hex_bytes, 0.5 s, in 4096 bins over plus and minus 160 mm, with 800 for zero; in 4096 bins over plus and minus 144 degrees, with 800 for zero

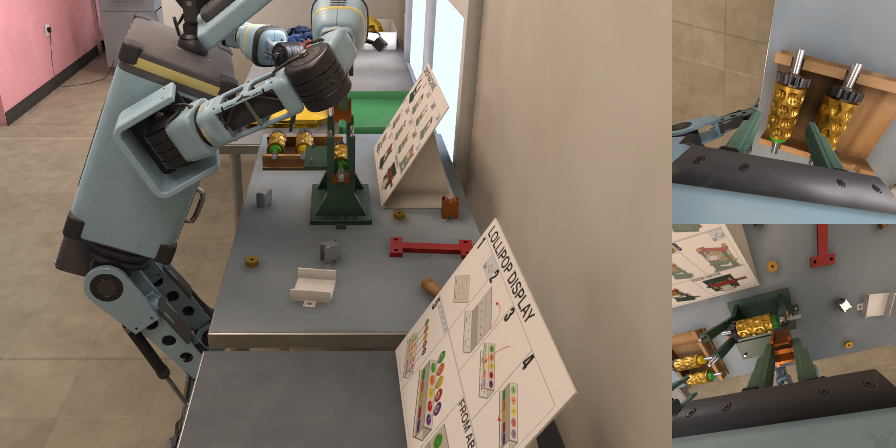R 15 468 1544, 1 100 -1, 0 -1 -100, 25. L -167 661 1951, -17 99 0, 99 17 0, 62. Base. Camera 762, 0 45 89, 100 0 0

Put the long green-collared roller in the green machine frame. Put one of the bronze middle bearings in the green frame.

7D081CA62808807800DA47F181EA6F800800800708800800800
